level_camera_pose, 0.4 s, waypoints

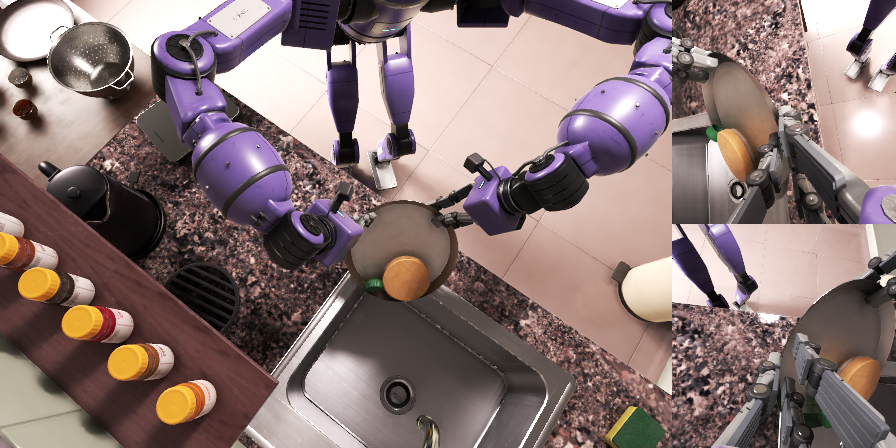R 40 814 247, 42 84 35, 71 -6 -70, 9. L 210 813 261, -47 88 6, 53 23 82, 4. Camera 1888, 0 96 29, 100 0 0
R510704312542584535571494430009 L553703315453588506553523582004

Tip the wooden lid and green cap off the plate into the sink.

R510704312541583538572497430025 L552703315452588505552523583000
